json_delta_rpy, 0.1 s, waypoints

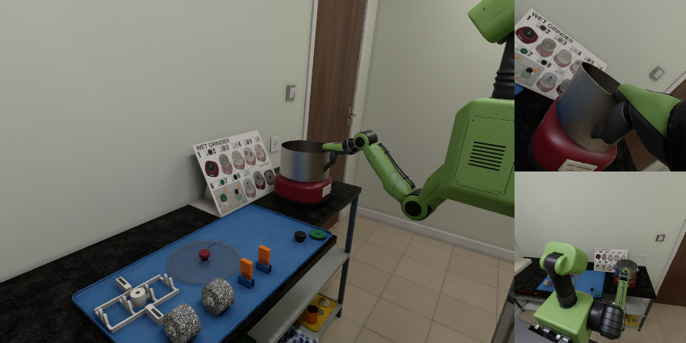R 633 -182 177, 37 -2 -93, 93 -5 37, 0, tips 16 30 125, 21 43 123, 6 45 122, -12 49 121. Base. Camera -82 863 569, 69 -65 -33, -68 -74 3

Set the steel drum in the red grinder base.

{"arm": {"position": {"x": -1.5, "y": 1.4, "z": 2.0}, "grip": 0.04, "thumb": {"thumb_x": -0.1, "thumb_y": -3.0, "thumb_z": 0.2}, "index": {"index_x": 0.0, "index_y": 2.8, "index_z": 0.4}, "middle": {"middle_x": 0.2, "middle_y": 2.9, "middle_z": 0.5}, "ring": {"ring_x": -0.2, "ring_y": 3.2, "ring_z": 0.3}}}
